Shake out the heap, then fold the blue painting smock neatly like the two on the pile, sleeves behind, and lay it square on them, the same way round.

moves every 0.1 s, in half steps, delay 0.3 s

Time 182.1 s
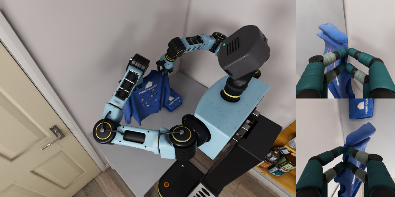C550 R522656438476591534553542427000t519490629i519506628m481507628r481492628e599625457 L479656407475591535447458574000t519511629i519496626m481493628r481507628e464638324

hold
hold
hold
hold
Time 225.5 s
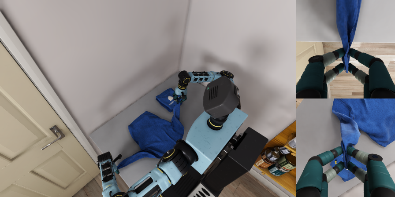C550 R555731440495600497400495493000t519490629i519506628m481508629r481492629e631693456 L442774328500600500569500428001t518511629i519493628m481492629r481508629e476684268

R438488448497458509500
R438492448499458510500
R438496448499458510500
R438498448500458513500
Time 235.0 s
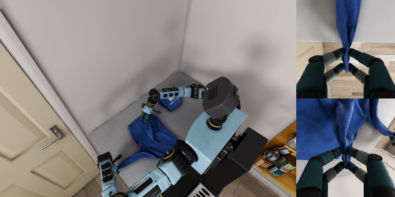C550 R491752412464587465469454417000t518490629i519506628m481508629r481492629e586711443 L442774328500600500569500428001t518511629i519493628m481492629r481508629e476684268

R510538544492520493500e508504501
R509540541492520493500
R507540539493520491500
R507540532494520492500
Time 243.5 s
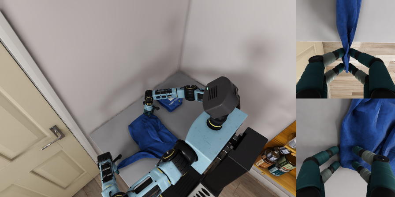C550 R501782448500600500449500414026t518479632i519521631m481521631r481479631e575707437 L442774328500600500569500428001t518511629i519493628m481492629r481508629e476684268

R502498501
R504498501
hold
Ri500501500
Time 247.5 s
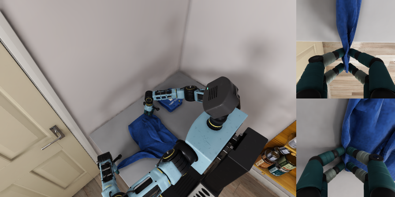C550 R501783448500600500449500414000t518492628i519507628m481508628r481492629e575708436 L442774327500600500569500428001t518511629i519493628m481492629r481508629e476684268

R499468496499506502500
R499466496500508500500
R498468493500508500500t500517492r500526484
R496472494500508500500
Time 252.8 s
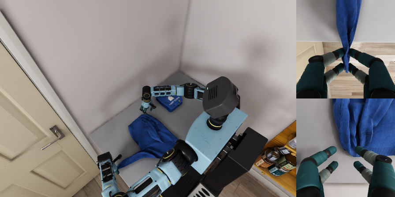C550 R497766444499600500430499429035t518474632i519525631m481525631r481475631e574703439 L442774328500600500569500428001t518511629i519493628m481492629r481508629e476684268

hold
hold
R504504499500496500500t500506500i500494500m500495500r500506500
R507512498500494500500
R512524496500490500500t500506500i500494500e502504501
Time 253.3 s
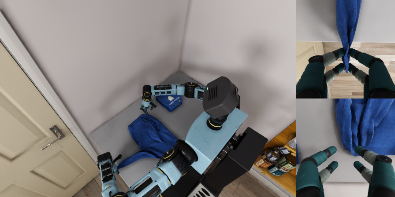C550 R498765445500600500430500428035t518474632i519525631m481525631r481475631e575703439 L442774328500600500569500428001t518511629i519493628m481492629r481508629e476684268

R515534493500486500500i500496500m500496501r500503500
R518540492500482500500t500505498i500494498m500495499r500506498
R520544490500482500500t500501500i500499500m500497500r500501500
R520544492500480500500m500499500
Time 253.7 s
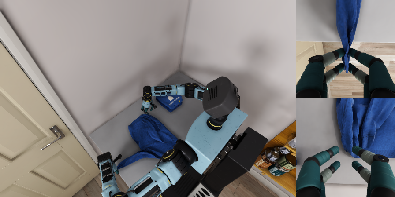C550 R499768445500600500433500426023t518481632i519520631m481521631r481481631e575704439 L442774328500600500569500428001t518511629i519493628m481492629r481508629e476684268

R518542492500482500500
R515534493500484500500
R513526494500488500500
hold
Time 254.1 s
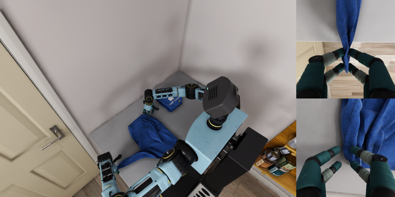C550 R501775443500600500442500419019t518482631i519518631m481518631r481483631e577706439 L442774328500600500569500428001t518511629i519493628m481492629r481508629e476684268

hold
hold
hold
R503500499
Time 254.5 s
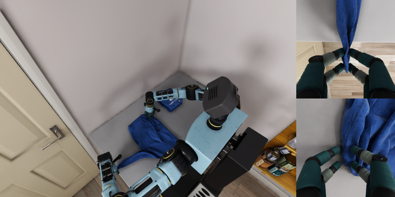C550 R503780442500600500447500415020t518482632i519518631m481518631r481482631e578708439 L442774327500600500569500428001t518511629i519493628m481492629r481508629e476684268

R503504499
R503506499
R502508501
R502508501
R504508501
R504508499
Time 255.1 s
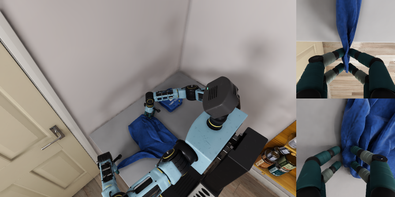C550 R503781442500600500447500415020t518482632i519518631m481518631r481482631e578709439 L442774328500600500569500428001t518511629i519493628m481492629r481508629e476684268

R504508499
R504510501
R502498501
hold
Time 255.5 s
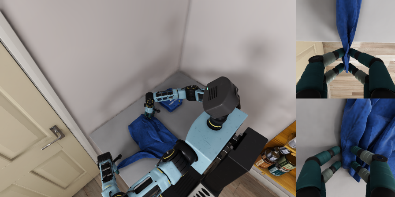C550 R503782442500600500447500415020t518482632i519518631m481518631r481482631e578709438 L442774327500600500569500428001t518511629i519493628m481492629r481508629e476684268

R504498501
hold
hold
hold
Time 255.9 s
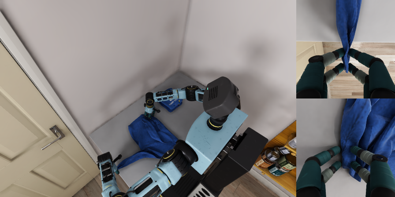C550 R503782442500600500447500415020t518482632i519518631m481518631r481482631e578709438 L442774327500600500569500428001t518511629i519493628m481492629r481508629e476684268

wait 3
Rt500502499i500498499m500498499r500502499
Rt500506498i500492498m500492498r500508498
R503502499t500502500i500498500m500498500r500502500
Rt500506498i500491497m500491497r500509497
R503502499t500503501i500498501m500497501r500502501
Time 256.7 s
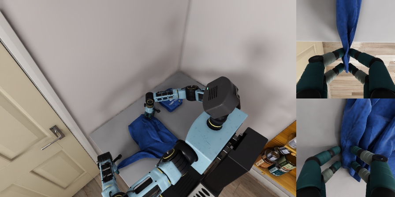C550 R503782442500600500447500415018t518483631i519517631m481517631r481483631e578709438 L442774327500600500569500428001t518511629i519493628m481492629r481508629e476684268

Rt500507497i500489496m500489496r500511496
R504502501t500513494i500480490m500480490r500520490
R504502501t500517492i500475486m500475486r500525486
Rt500512495i500482491m500481490r500519490
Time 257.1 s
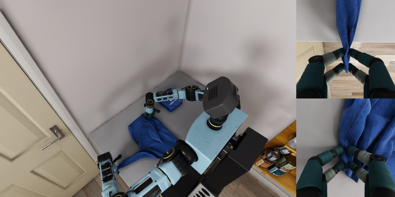C550 R503782442500600500447500415006t518488630i519511630m481511630r481490630e578709438 L442774327500600500569500428001t518511629i519493628m481492629r481508629e476684268

R503502499t500510495i500485492m500483491r500517491
Rt500509497i500487494m500485493r500515493
Rt500507497i500489495m500487494r500513494
R502502501t500506498i500491496m500489496r500511495
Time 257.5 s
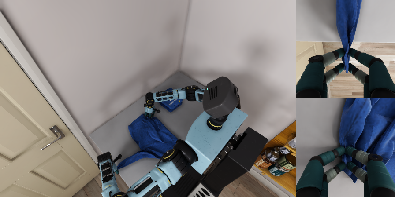C550 R503783442500600500447500415000t518492629i519506628m481508629r481493629e578709438 L442774327500600500569500428001t518511629i519493628m481492629r481508629e476684268

Rt500505498i500492497m500491497r500509496
Rt500504499i500494498m500493498r500508498
R504502501t500502499i500496499m500494498r500506498
Rt500506498i500492496m500489495r500512495
R504504501t500513494i500482490m500479489r500522488
Rt500517491i500475484m500472483r500528482
hold
R504502499t500516491m500472482r500528482
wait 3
R502498501
R502496501500502500500
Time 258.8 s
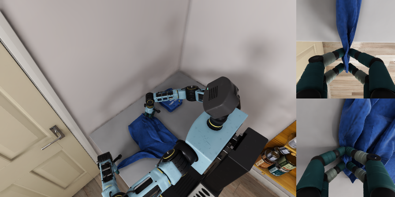C550 R503783442500600500447500415000t518494629i519504628m481508629r481493629e578710438 L442774327500600500569500428001t518511629i519493628m481492629r481508629e476684268

R504488501500504500500
R503482503500504500500
R504474506500506500500
R504470506500508500500
R506470508500508500500
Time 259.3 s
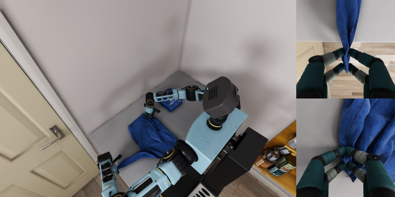C550 R503782442500600500446500416000t518494629i519504628m481508629r481493629e578709438 L442774328500600500569500428001t518511629i519493628m481492629r481508629e476684268

R506474508500508500500
R507480511500506500500
R507484511500506500500
R510486514
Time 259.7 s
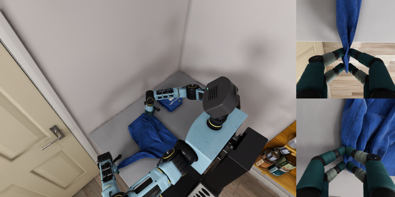C550 R503777444500600500443500418000t518494629i519504628m481508629r481493629e579708440 L442774327500600500569500428001t518511629i519493628m481492629r481508629e476684268

R512488515500504500500
R513490517
R514492520500504500500
R512494519
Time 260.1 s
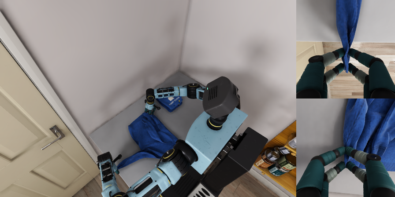C550 R504774446500600500440500420000t518494629i519504628m481508629r481493630e580707441 L442774328500600500569500428001t518511629i519493628m481492629r481508629e476684268

R511496517
R510496512500502500500
R508498507t500500502i500501503m500504502r500497502
R505498504
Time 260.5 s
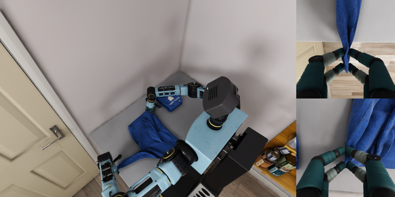C550 R506773449500600500439500421000t518494629i519504628m481508629r481493630e582706443 L442774328500600500569500428001t518511629i519493628m481492629r481508629e476684268

Rt500501501r500497501
Rt500504500i500496500
Rt500505500i500495500
Rt500505500i500494500
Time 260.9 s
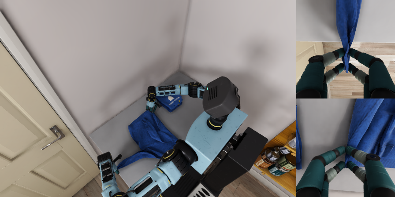C550 R507773450500600500438500421000t518493631i519506631m481510631r481491631e582706443 L442774328500600500569500428001t518511629i519493628m481492629r481508629e476684268

Rt500505498i500495498m500497499r500502499
Rt500506497i500491496m500492498r500507498
Rt500503498i500495497m500495499r500504499
Rt500492500i500507499m500507501r500492501
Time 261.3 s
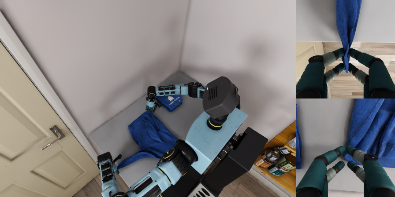C550 R507773450500600500438500421000t518494633i519506633m481511631r481490631e582706443 L442774328500600500569500428001t518511629i519493628m481492629r481508629e476684268

R502500501500502500500t500483499i500522499m500521501r500479501
R502502501t500474499i500527499m500525501r500475501
R499502502500504500500i500521499m500519500
R497504501
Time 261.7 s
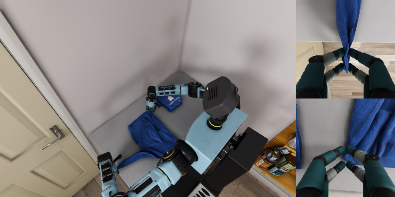C550 R507773450500600500438500421002t518490632i519509632m481511631r481489631e582706443 L442774328500600500569500428001t518511629i519493628m481492629r481508629e476684268

R497504503500504500500
R497504503500506500500
R497504503
R497504503501506503500
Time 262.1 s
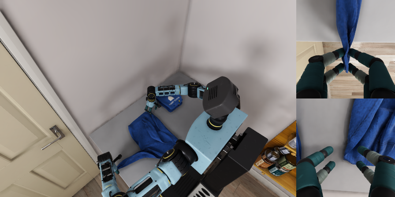C550 R506774450501600500437500423049t518467631i519532631m481532631r481468631e582706443 L442774328500600500569500428001t518511629i519493628m481492629r481508629e476684268

R497504501
R497504501499506502500
R497504501500506500500
R497506503500506500500
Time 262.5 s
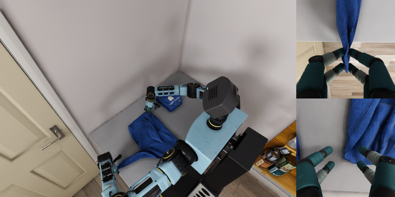C550 R505775451500600500434500425050t518467631i519533631m481533631r481467631e580706442 L442774328500600500569500428001t518511629i519493628m481492629r481508629e476684268

R497504503
R497504503500504500500
hold
hold
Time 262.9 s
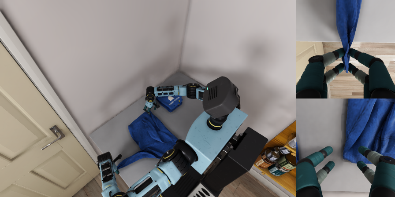C550 R504776451500600500432500427050t518467631i519533631m481533631r481467631e579707441 L442774328500600500569500428001t518511629i519493628m481492629r481508629e476684268

R502500501
hold
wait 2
R503500499499502502500t500502500i500497500m500497500r500503500
R503502499t500507499i500490498m500490498r500510498
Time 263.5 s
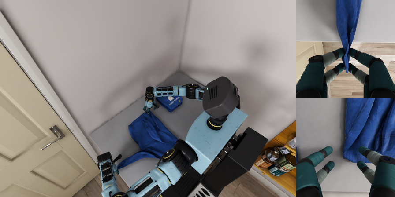C550 R503776452500600500431500428050t518467631i519533631m481533631r481467631e578707440 L442774328500600500569500428001t518511629i519493628m481492629r481508629e476684268

R504504499497502503500t500503500i500496500m500495499r500505499
R505506498495500507500t500508499i500488498m500488498r500512498
R505508498493500508500t500498501i500503501m500503501r500496501
R507508498493502508500
R505508498493502508500m500507501
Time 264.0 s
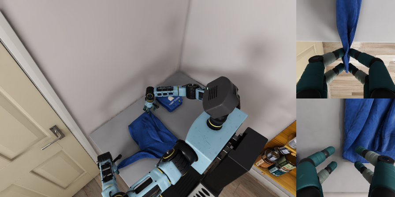C550 R503777452499600499430499429040t518471631i519527630m481527630r481473630e578707440 L442774327500600500569500428001t518511629i519493628m481492629r481508629e476684268

R505508498493502508500
R507510498493502508500i500502500
R507512498491502507500
R505510498493502508500
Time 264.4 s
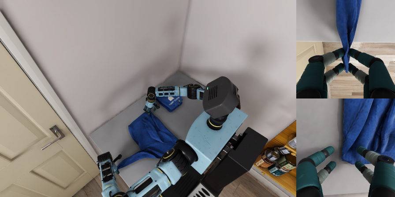C550 R503778451494600495430492429044t518470631i519529631m481529631r481470631e581709441 L442774328500600500569500428001t518511629i519493628m481492629r481508629e476684268

R505508498493500508500
R505506498495500507500
R505504498496500505500
hold
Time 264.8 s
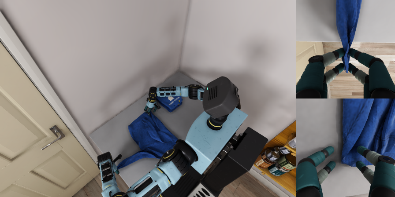C550 R504780451490599491429486430045t518469631i519531631m481530631r481470631e583710442 L442774328500600500569500428001t518511629i519493628m481492629r481508629e476684268

hold
hold
Rt500501500i500499500m500499500r500501500
R502500501t500505499i500494499m500493499r500507499
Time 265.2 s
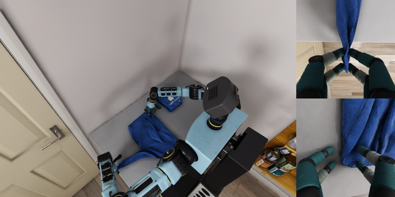C550 R504781450487599488430483431045t518469631i519531631m481530631r481470631e585711442 L442774328500600500569500428001t518511629i519493628m481492629r481508629e476684268

Rt500504500i500496500m500496500r500504500
Rt500506498i500491498m500491498r500509498
Rt500501500i500500501m500500501r500501500
R504500499i500501500m500501500
Rt500503500i500497500m500497500r500504500
Rt500503500i500497500m500498500r500502500
